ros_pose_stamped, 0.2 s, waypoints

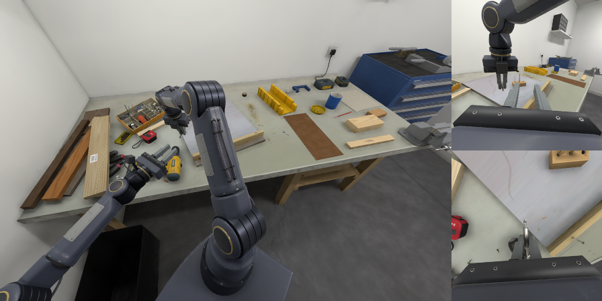R 545 -480 128, 3 -17 -99, -93 -36 3, 9. L 449 -325 199, -1 -100 1, -100 1 0, 30. Camera 16 -67 708, 36 -55 -75, -84 -55 0
right_pose: {position: {x: 0.5448, y: -0.4796, z: 0.1282}, orientation: {x: 0.822, y: -0.564, z: 0.060, w: 0.060}}
right_gripper: {position: 0.0089}
left_pose: {position: {x: 0.4493, y: -0.3251, z: 0.1995}, orientation: {x: 0.494, y: -0.499, z: 0.502, w: 0.505}}
left_gripper: {position: 0.0300}

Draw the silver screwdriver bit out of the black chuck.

right_pose: {position: {x: 0.4728, y: -0.4787, z: 0.1882}, orientation: {x: 0.755, y: -0.639, z: 0.102, w: 0.101}}
right_gripper: {position: 0.0000}
left_pose: {position: {x: 0.4129, y: -0.3607, z: 0.2095}, orientation: {x: 0.431, y: -0.435, z: 0.558, w: 0.560}}
